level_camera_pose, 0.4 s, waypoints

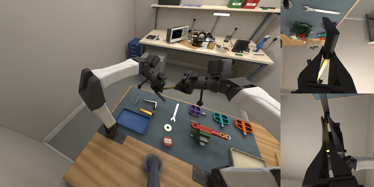R 200 371 387, -74 41 53, -50 18 -85, 7. L 135 440 438, 76 64 -12, 32 -21 92, 18. Camera 643, 0 73 68, 100 0 0
R550593347426541553450518415007 L534610360576564488532479592018

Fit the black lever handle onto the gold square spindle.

R549593347425544550451515414000 L534610359576564488532479592008
